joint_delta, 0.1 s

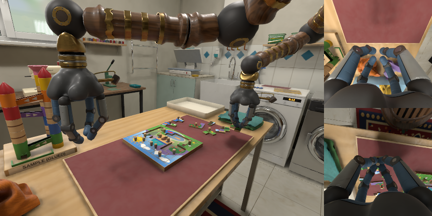R joints 88 75 -137 133 45 -71 20, 322 -354 91, 0 0 -100, 77 64 0, 7, tips 0 -14 179, 13 0 179, 0 13 179, -14 0 178. L joints -49 62 93 96 -63 -91 -15, 656 246 181, 0 0 -100, -84 -54 0, 22, tips 0 20 179, 21 0 179, 0 -21 179, -21 0 179. Torso joints 481. Camera 261 460 388, 51 -80 -30, -84 -54 3

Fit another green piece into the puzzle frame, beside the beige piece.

R426465546480523463385493t500510494i486500492m500485491r514500492 L500501499501499499499499t500500500i501500500m500500500r500500500 T499
